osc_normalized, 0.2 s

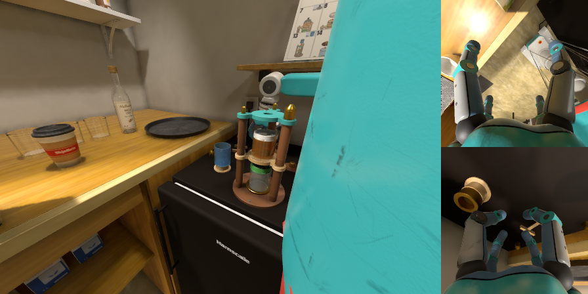R 283 -642 77, 12 -17 -98, 99 12 10, 42, tips 0 -27 123, 28 0 123, 0 28 123, -28 0 123. L 477 104 288, 0 0 -100, 0 -100 0, 126, tips 0 73 123, 73 0 123, 0 -73 123, -73 0 123. Base. Head -58 25. Camera 125 -78 303, 48 -77 -42, -85 -53 0

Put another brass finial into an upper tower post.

[0.126, -0.102, -0.011, -0.070, -0.084, -0.197, 0.34, 0.000, 0.000, 0.000, 0.000, 0.000, 0.000, 0.000, 0.000, 0.000, 0.000, 0.000, 0.000, 0.000, 0.000, 0.000, 0.000, 0.000, 0.000, -1.00, 0.000, 0.000, 0.000, 0.000, 0.000, 0.000, 0.000, 0.000, 0.000, 0.000, 0.000, 0.000, 0.000, 0.000, 0.000, 0.000, 0.000]
